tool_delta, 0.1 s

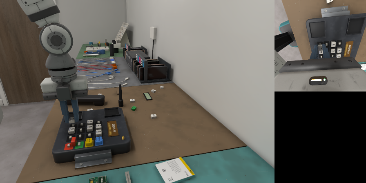R -193 273 436, 1 100 0, 98 -1 21, 15. Base. Camera 339, 0 40 92, 100 0 0

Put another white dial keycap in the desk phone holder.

R499499506500500500495 B500500500
